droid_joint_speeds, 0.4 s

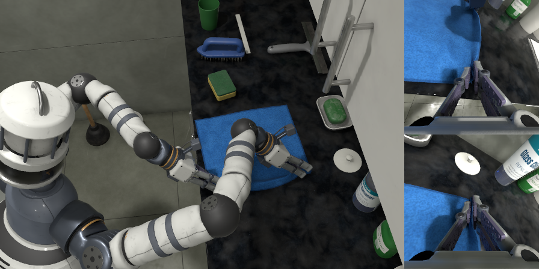R joints 148 41 42 86 70 78 69, 563 -438 923, 38 -65 -66, -55 -73 41, 3. L joints 122 -9 91 93 63 54 85, 376 -274 923, 37 -67 -65, -58 -71 40, 8. Torso joints 387. Camera -22 -597 1972, 40 36 -84, 64 -77 -3

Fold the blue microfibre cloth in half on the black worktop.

[0.15, -0.01, 0.05, -0.03, 0.08, 0.04, -0.22, 0.99, 0.13, 0.06, 0.15, -0.04, 0.23, 0.07, -0.15, 0.95, 0.001]
